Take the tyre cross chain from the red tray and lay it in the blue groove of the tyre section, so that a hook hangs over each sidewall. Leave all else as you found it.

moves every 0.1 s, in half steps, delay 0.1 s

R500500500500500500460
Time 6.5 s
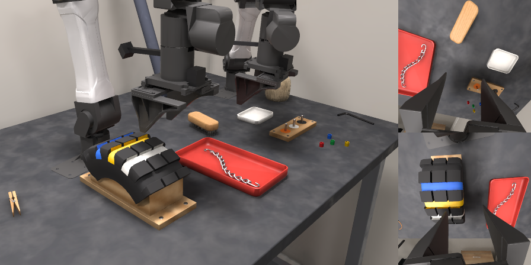C525 R482578430499600501558500582075 L528584485499600501559500581075

R508502500500500500460
R521506501500500500460
R547514501500502500479
R576520499499502499500
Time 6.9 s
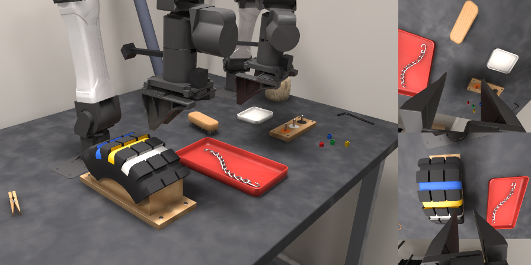C525 R484579431499600502558499582035 L528584485499600501559500581075

R599526498497504497500
R609530502
R610536506499504499500
R609544508499504499500
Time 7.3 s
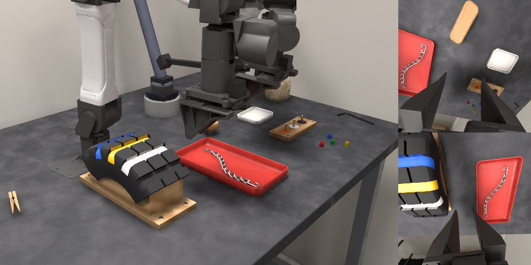C525 R502584431500600501560499580032 L528584485499600501559500581075

R596552507497504500500
R585562504499504501500
R561560503
R538550504500502500500
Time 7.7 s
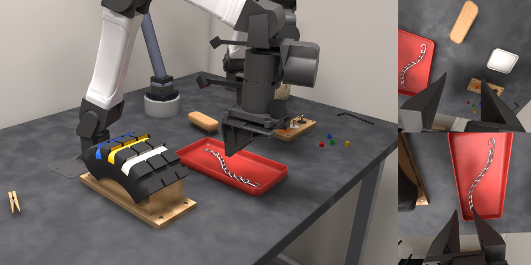C525 R519594433500600501562500578032 L528584485499600501559500581075

R523532502
hold
hold
hold
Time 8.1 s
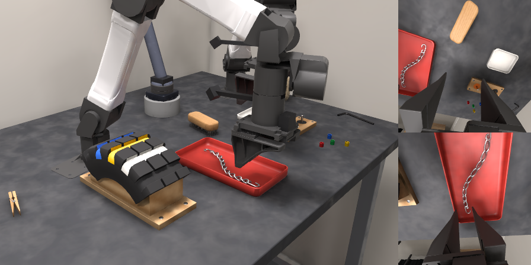C525 R523599433501600500562499578032 L528584485499600501559500581075

R499516504499504501500
R497526506499508501500
R493540504500508503500
R494546503501508501500
R496546504
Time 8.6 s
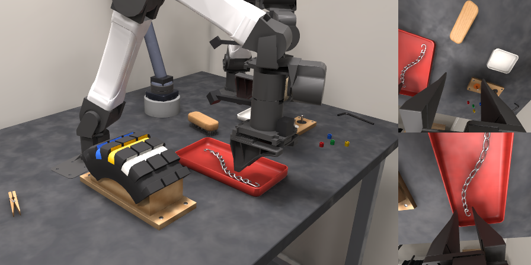C525 R522602433501600500565500576032 L528584485499600501559500581075

R496540504
R496528501
hold
hold
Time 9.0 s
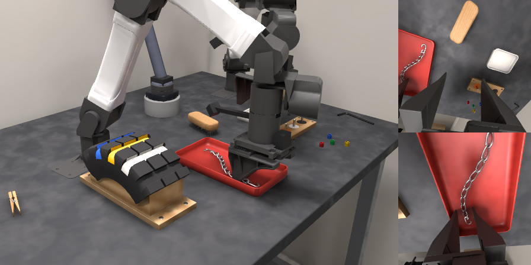C525 R522608433501600500567499575032 L528584485499600501559500581075

R496510501500502503475
hold
hold
hold
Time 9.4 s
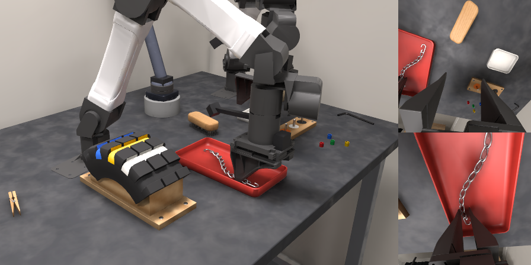C525 R522608433501600500567500574008 L528584485499600501559500581075

R496508501
R496498501500502500497
R493482502500504497500
R486456509497512492500
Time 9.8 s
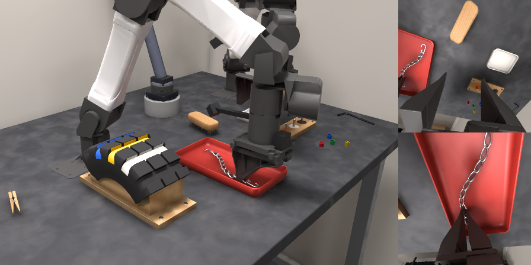C525 R522608433501600500567499574006 L528584485499600501559500581075

R480430515494524486500
R475418520495532482500
R469420520497536483500
R465424522498536484500
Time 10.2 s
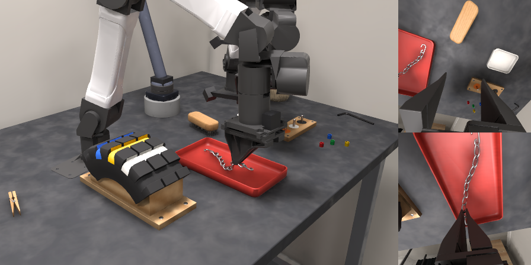C525 R520597435509600497576495565006 L528584485499600501559500581075

R464424520500536486500
R464426518501536484500
R466426518501536482500
R465426519501536482500
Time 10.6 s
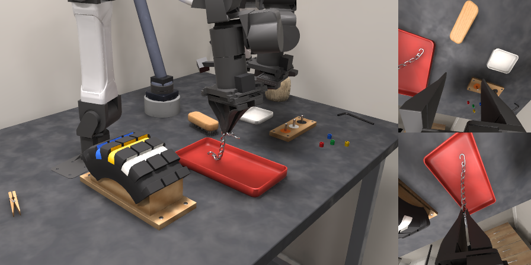C525 R514583439519598493588487545006 L528584485499600501559500581075

R466428520503536483500
R465430522505536483500
R464428520505536483500
R458432515502536480500
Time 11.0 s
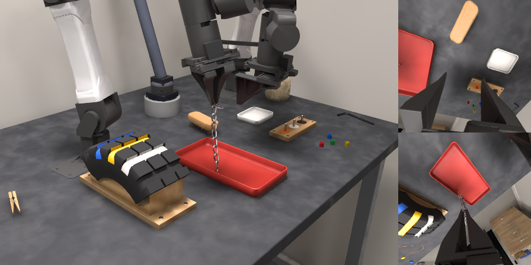C525 R508570443527596489594475523006 L528584485499600501559500581075

R449440509502536480500
R441456498501536482500
R433476491498538484500
R428492489497538486500
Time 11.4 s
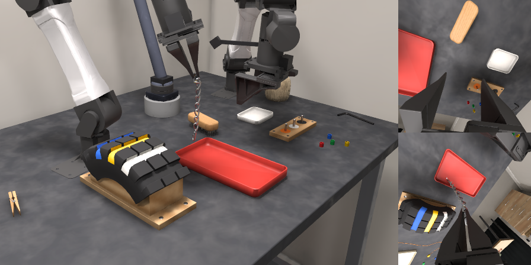C525 R499558445536592484593463500006 L528584485499600501559500581075

R423500487494536489500
R422504483491536489500
R425506483489536492500
R436504486490530496500
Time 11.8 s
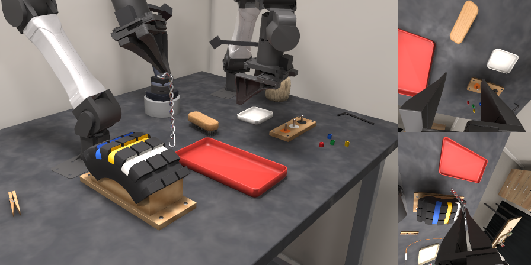C525 R485557442540587470586454480006 L528584485499600501559500581075

R450502491491522497500
R472502495494512500500
hold
hold
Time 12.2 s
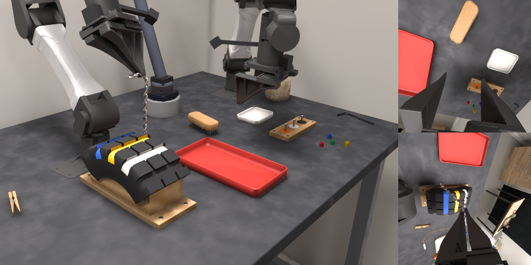C525 R475557439536584459581450470006 L528584485499600501559500581075

hold
hold
hold
hold
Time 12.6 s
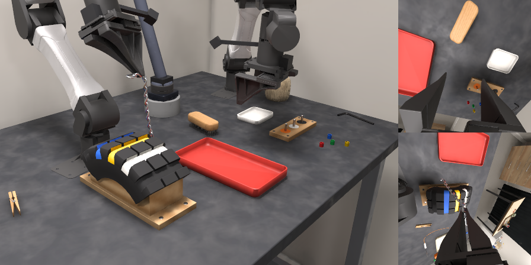C525 R475557439536583458581450470006 L528584485499600501559500581075

hold
hold
hold
hold
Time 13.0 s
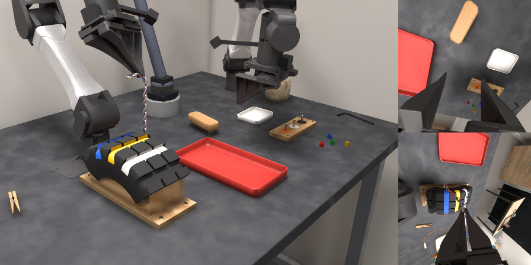C525 R475557439536583458581450470006 L528584485499600501559500581075

hold
hold
hold
hold
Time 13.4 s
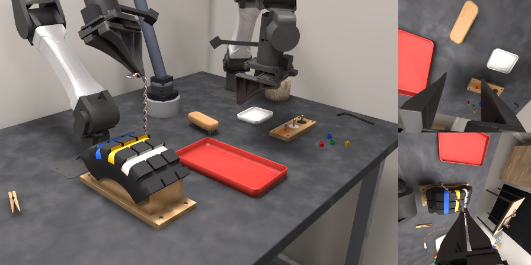C525 R475557439536583458581450470006 L528584485499600501559500581075

hold
hold
hold
hold
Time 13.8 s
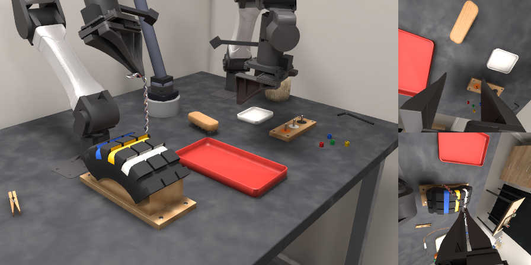C525 R475557439536583458581450470006 L528584485499600501559500581075

hold
hold
hold
hold
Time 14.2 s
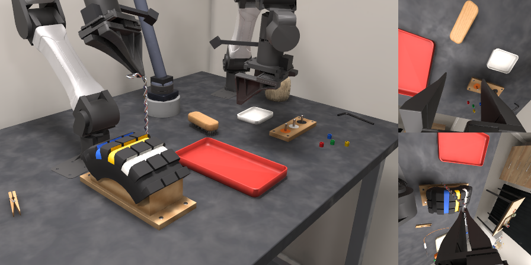C525 R475557439536583458581450470006 L528584485499600501559500581075

hold
hold
hold
hold
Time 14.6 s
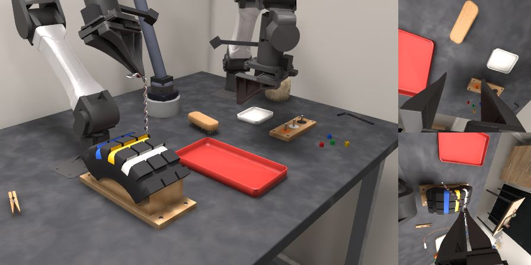C525 R475557439536584458581450470006 L528584485499600501559500581075

hold
hold
hold
hold
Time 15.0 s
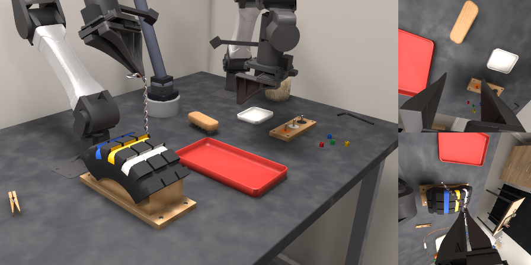C525 R475557439536584458581450470006 L528584485499600501559500581075

hold
hold
hold
hold
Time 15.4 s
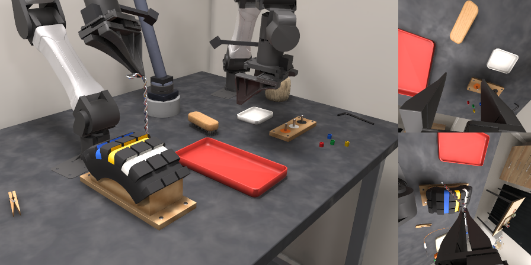C525 R475557439536584458581450470006 L528584485499600501559500581075

hold
hold
hold
hold
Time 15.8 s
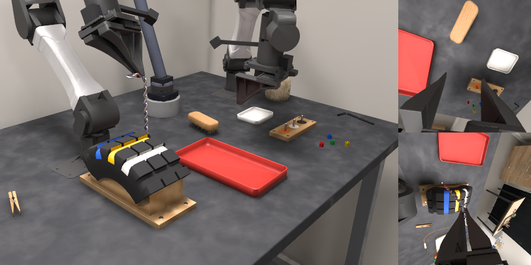C525 R475557439536584458581450470006 L528584485499600501559500581075

hold
hold
hold
hold
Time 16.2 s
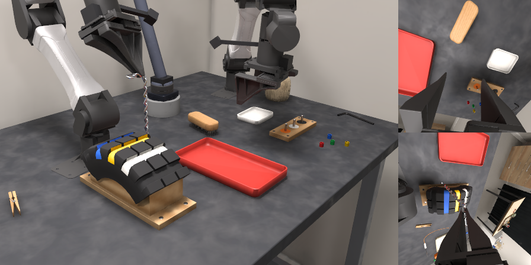C525 R475557439536584458581450470006 L528584485499600501559500581075

hold
hold
hold
hold
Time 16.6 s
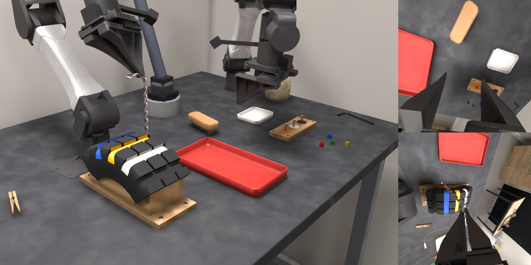C525 R475557439536584458581450470006 L528584485499600501559500581075

hold
hold
hold
hold
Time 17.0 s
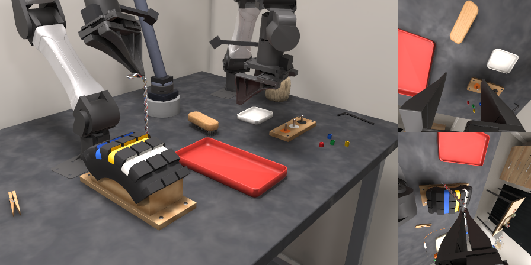C525 R475557439536584458581450470006 L528584485499600501559500581075

hold
R494508497501504501500
R491514489503508506500
R481524473506516511500
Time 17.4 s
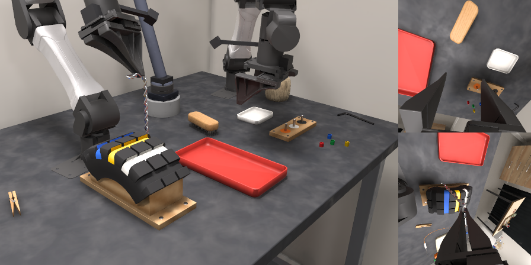C525 R475557439535584458581450469006 L528584485499600501559500581075

R474528461512520517500
R464530454517522519500
R459530453522522521500
R454536453523522519500
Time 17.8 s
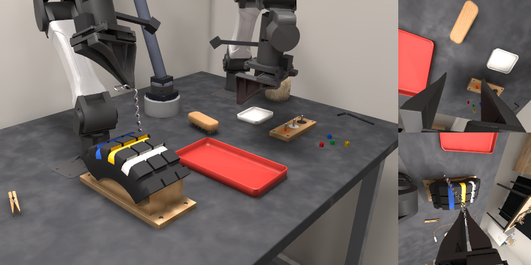C525 R470562432521589460580461456006 L528584485499600501559500581075

R454540453526518516500
R460546456527514512500
R465554458530512509500
R470560465530510507500
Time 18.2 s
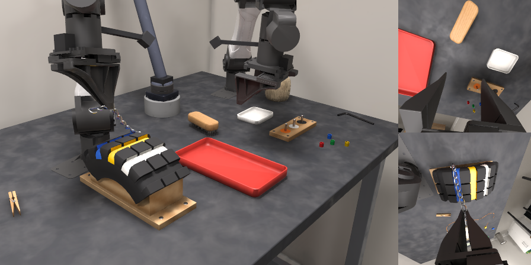C525 R461569423505596473577479440006 L528584485499600501559500581075

R475562471528506505500
R480562478524504504500
R485560480521502501500
R490548487517502500500
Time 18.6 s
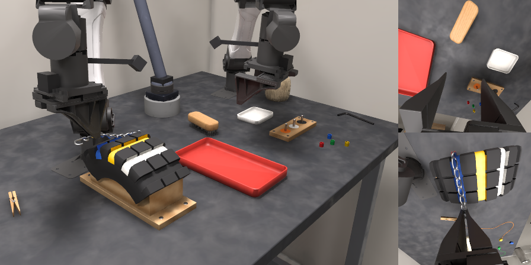C525 R456580417500600491574494433006 L528584485499600501559500581075

R494532492511502500500
R496520496
hold
hold
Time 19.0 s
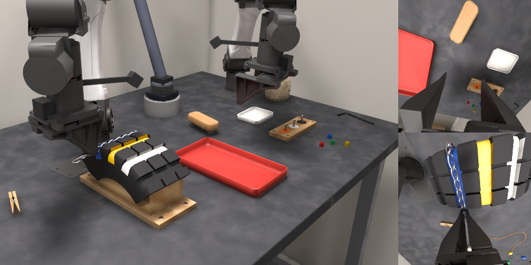C525 R455586416500600500574500433006 L528584485499600501559500581075

hold
hold
hold
hold
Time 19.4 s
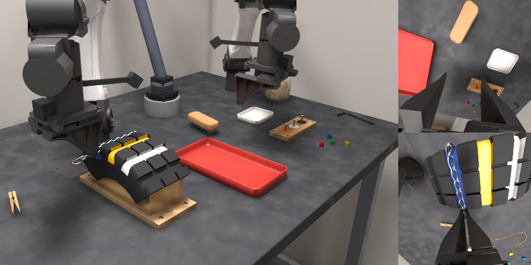C525 R455586416500600500574500433006 L528584485499600501559500581075

hold
hold
R499506496500500500539
hold
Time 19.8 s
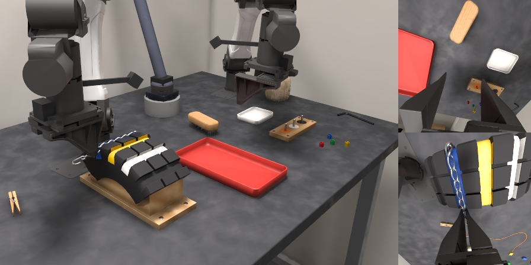C525 R455586416501600500574500433006 L528584485499600501559500581075

hold
hold
R497502494499500501500
R494488494493500502500
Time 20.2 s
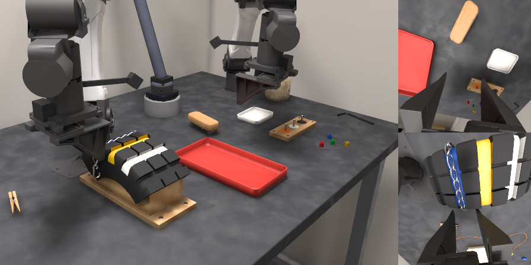C525 R455587416500600500573500432045 L528584485499600501559500581075

R493468493486500500500
R489436492473500499500
R484414496463500501500
R485404513459500502500
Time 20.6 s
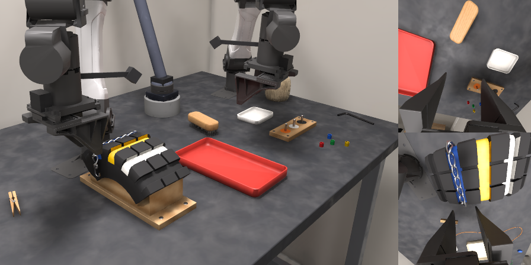C525 R454582415500600493573495432045 L528584485499600501559500581075

R488410533462498502500
R491428536469500501500
R491450527477500500500
R495472514487500502500
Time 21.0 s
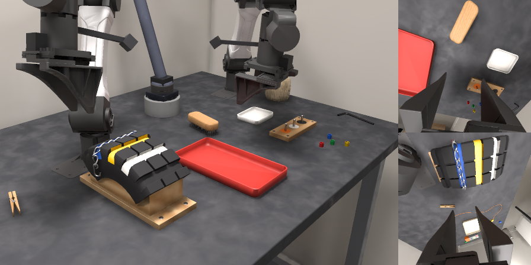C525 R451565419499595468574478436045 L528584485499600501559500581075

hold
hold
hold
hold
